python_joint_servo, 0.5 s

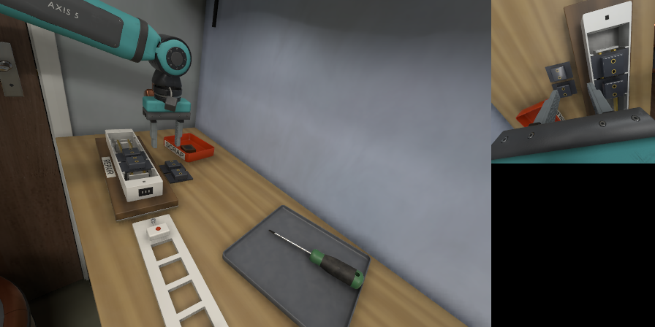R joints -16 2 101 0 76 -86, 654 167 118, 0 0 -100, -98 -20 0, 53. Camera 584 -435 389, 43 78 -45, 90 -39 19
arm.servo_j([-0.273, 0.043, 1.771, 0.002, 1.328, -1.503])
arm.gripper.move(0.053)

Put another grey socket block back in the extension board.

arm.servo_j([-0.249, 0.120, 1.786, -0.002, 1.231, -1.527])
